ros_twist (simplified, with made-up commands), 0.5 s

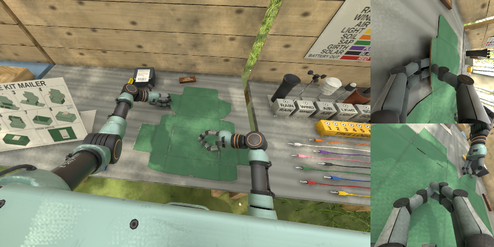R 451 -32 45, 22 83 -51, 78 16 60, 0, tips 0 -6 144, 12 3 146, -12 3 146. L 686 164 30, 40 -73 -56, 0 -60 80, 0, tips 0 6 141, 12 -10 144, -12 -8 143. Base. Head 7 56. Camera 124 9 660, 55 7 -83, 12 -99 0

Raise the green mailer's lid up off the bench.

right_twist: {linear: {x: -0.087, y: 0.010, z: -0.037}, angular: {x: 0.20, y: 0.46, z: -0.28}}
right_gripper: {position: 0.000}
right_thumb: {thumb_x: 0.000, thumb_y: 0.000, thumb_z: 0.000}
right_index: {index_x: 0.000, index_y: 0.000, index_z: 0.000}
right_middle: {middle_x: 0.000, middle_y: 0.000, middle_z: 0.000}
left_twist: {linear: {x: 0.000, y: 0.000, z: 0.000}, angular: {x: 0.00, y: 0.00, z: 0.00}}
left_gripper: {position: 0.000}
left_thumb: {thumb_x: 0.000, thumb_y: -0.003, thumb_z: -0.002}
left_index: {index_x: 0.000, index_y: 0.005, index_z: -0.001}
left_middle: {middle_x: 0.000, middle_y: 0.005, middle_z: -0.002}
cmd_vel: {linear: {x: 0.000, y: 0.000}, angular: {z: 0.000}}
head: {pan: 0.00, tilt: 0.00}
